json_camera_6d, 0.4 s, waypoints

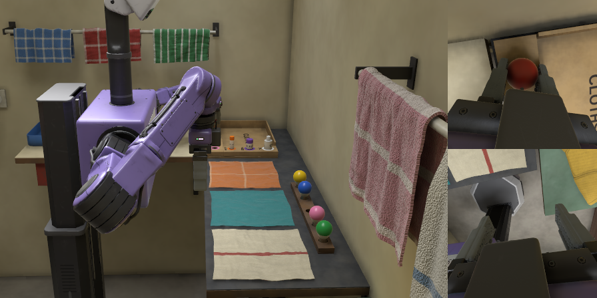R -54 63 1181, -1 94 34, 3 34 -94, 94. L -50 -134 2326, 10 71 69, 96 11 -26, 43. Base. Camera 735, 1 -94 -34
{"right": {"position": [-0.054, 0.063, 1.181], "rotation": [0.999, -0.002, 0.034, 0.032, 0.343, -0.939], "gripper": 0.094}, "left": {"position": [-0.050, -0.134, 2.326], "rotation": [0.257, -0.691, 0.676, 0.961, 0.107, -0.256], "gripper": 0.043}, "base": [0.000, 0.000, 0.000]}

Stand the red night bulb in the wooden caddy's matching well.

{"right": {"position": [-0.054, 0.063, 1.181], "rotation": [0.999, -0.001, 0.033, 0.032, 0.343, -0.939], "gripper": 0.094}, "left": {"position": [-0.049, -0.127, 2.328], "rotation": [0.257, -0.691, 0.675, 0.961, 0.107, -0.256], "gripper": 0.040}, "base": [0.000, 0.000, 0.000]}
